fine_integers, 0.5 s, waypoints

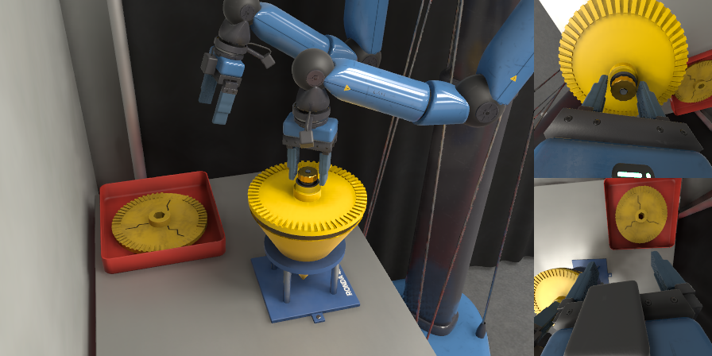R 392 -385 359, 29 -16 -95, -48 -88 0, 94. L 394 -121 299, 0 0 -100, 36 -93 0, 51. Base. Camera 1176 433 941, -63 -53 -56, -65 76 0
39229,-38467,35899,29281,-7406,4891,9367,39357,-12121,29886,-30872,-5674,-27,5127,0,0,0

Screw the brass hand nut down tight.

39244,-38470,35918,29282,-7407,4890,9367,39363,-12121,29887,-23317,-20993,-29,5127,2,0,1
